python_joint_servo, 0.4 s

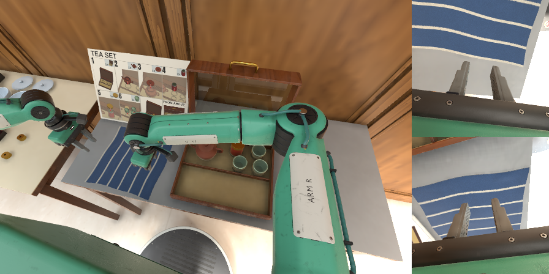R joints 84 -2 -99 103 -99 74 13, 386 176 901, -2 15 -99, -100 -5 1, 35. L joints 74 93 -91 127 89 -71 -54, 376 428 904, 0 -17 -99, -100 -6 1, 34. Torso joints 641. Base. Camera 193 -109 1507, 49 19 -85, 32 -95 -2
right.servo_j([1.470, -0.033, -1.727, 1.793, -1.728, 1.289, 0.225])
right.gripper.move(0.035)
left.servo_j([1.298, 1.626, -1.584, 2.219, 1.550, -1.239, -0.943])
left.gripper.move(0.034)
torso.move(0.641)
base.move(0.000, 0.000, 0.000)

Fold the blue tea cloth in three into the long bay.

right.servo_j([1.425, -0.048, -1.775, 1.786, -1.785, 1.257, 0.248])
left.servo_j([1.236, 1.619, -1.630, 2.228, 1.479, -1.153, -0.920])
